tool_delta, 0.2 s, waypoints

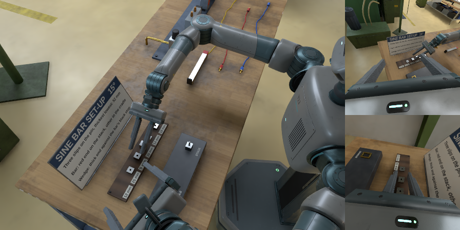R -135 899 492, -31 63 -71, -92 0 40, 36. L -104 631 233, -48 60 63, 65 -24 72, 128. Base. Camera 1834, 0 81 58, 100 0 0

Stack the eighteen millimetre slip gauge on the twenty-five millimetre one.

R496500505499500501500 L500500500500500500500
